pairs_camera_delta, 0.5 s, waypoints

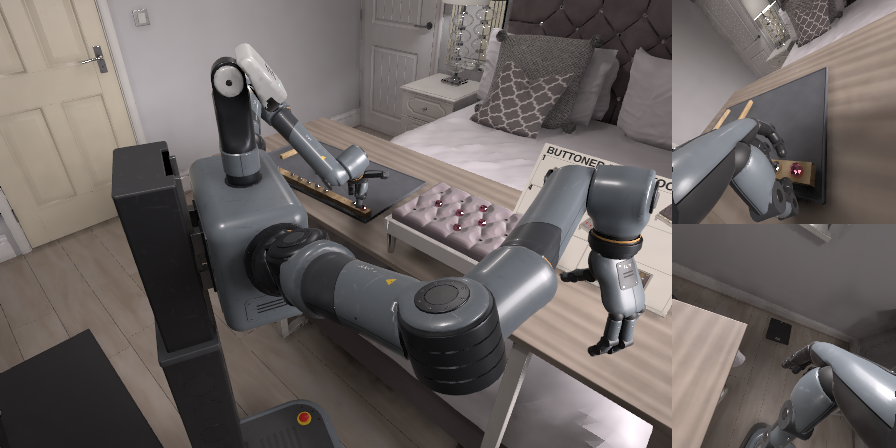R 414 139 714, -14 50 85, 34 83 -44, 96, tips 17 -13 122, 29 102 125, 6 107 124, -18 107 121. L 77 -68 1368, 2 83 56, -10 56 -82, 15, tips 17 -24 108, 26 -68 109, 6 -44 75, -13 -40 66. Base. Camera 767, -2 -83 -56

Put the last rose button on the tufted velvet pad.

R: position x=+0 y=+0 z=+0 thumb thumb_x=+0 thumb_y=+0 thumb_z=+0 index index_x=+1 index_y=+3 index_z=-2 middle middle_x=+0 middle_y=+0 middle_z=+0 ring ring_x=+0 ring_y=+0 ring_z=+0 | L: position x=+4 y=+22 z=+19 rotation rx=-0.2 ry=-0.2 rz=+0.3 grip=+1 thumb thumb_x=+0 thumb_y=+0 thumb_z=+0 index index_x=+0 index_y=+0 index_z=+0 middle middle_x=+0 middle_y=+0 middle_z=+0 ring ring_x=+0 ring_y=+0 ring_z=+0 | base forward=+0 left=+0 turn_left=+0.0
